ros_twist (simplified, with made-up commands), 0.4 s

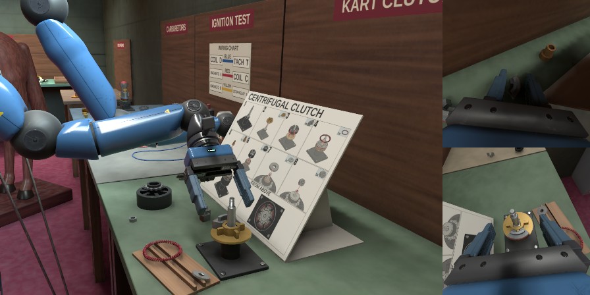R 642 0 946, 52 -59 -62, -75 -66 0, 90. L 696 444 878, 82 -1 -57, -1 -100 0, 39. Base. Camera 830 -658 1234, -28 93 -25, 96 29 2

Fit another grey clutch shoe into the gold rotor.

right_twist: {linear: {x: -0.050, y: -0.101, z: 0.160}, angular: {x: -0.03, y: -0.03, z: 0.11}}
right_gripper: {position: 0.090}
left_twist: {linear: {x: 0.002, y: -0.001, z: -0.038}, angular: {x: 0.00, y: 0.00, z: 0.00}}
left_gripper: {position: 0.039}
cmd_vel: {linear: {x: 0.000, y: 0.000}, angular: {z: 0.000}}
